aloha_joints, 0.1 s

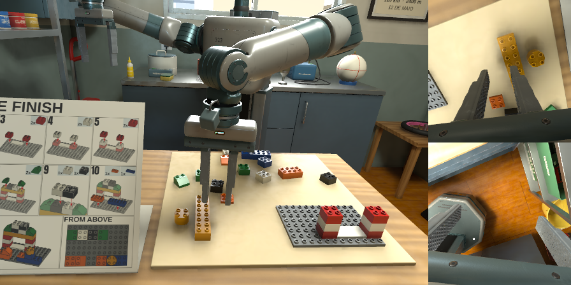R joints 127 63 -106 117 -68 98 -127, 484 -360 271, 0 0 -100, 0 -100 0, 128. L joints 101 25 -116 61 -71 76 50, 768 253 78, -1 0 -100, 33 -94 -1, 36. Torso joints 634. Base. Camera 1198 438 399, -84 -39 -39, -44 90 5
[1.755, 0.441, -2.028, 1.061, -1.234, 1.334, 0.877, 0.28, 2.208, 1.096, -1.852, 2.038, -1.189, 1.702, -2.215, 1.00, 0.634, 0.000, 0.000, 0.000]

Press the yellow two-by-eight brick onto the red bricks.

[1.728, 0.389, -2.036, 1.017, -1.229, 1.309, 1.034, 0.28, 2.208, 1.096, -1.852, 2.038, -1.188, 1.702, -2.215, 1.00, 0.634, 0.000, 0.000, 0.000]
